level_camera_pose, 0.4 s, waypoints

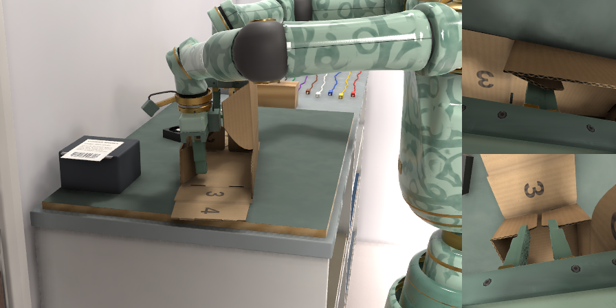R -7 386 1420, 0 100 0, 100 0 -8, 28. L -55 435 1241, 9 99 8, 8 -9 99, 0. Base. Camera 478, 0 31 95, 100 -1 0
R498597605500600500600500492028 L486609560509599508508491599000 B500500500

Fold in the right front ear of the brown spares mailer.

R498599605500600501600500492030 L489609555516598507508491599000
